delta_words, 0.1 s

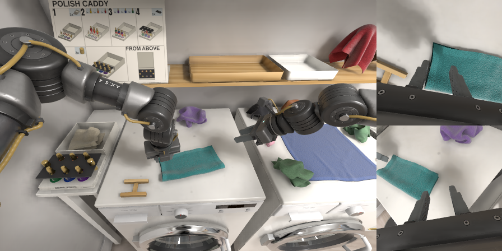R 197 420 419, -56 73 39, 58 0 81, 40. L -94 491 372, -8 96 27, 96 0 28, 42. Base. Head -3 41. Camera 557, 0 66 75, 100 0 0

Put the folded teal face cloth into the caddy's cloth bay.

R right 0 L right 9 down 12 near 4 tipaway 0 E500500
